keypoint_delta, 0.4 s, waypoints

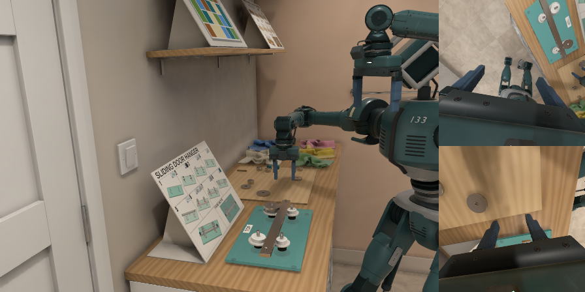R 233 467 1413, 0 100 -2, 95 0 -31, 56. L 389 136 954, 0 100 0, -40 0 92, 110. Base. Camera 570, -1 23 97, 100 5 0

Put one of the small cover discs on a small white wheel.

R561511651502500500502499500 L500500500500500500500500500 B500500500
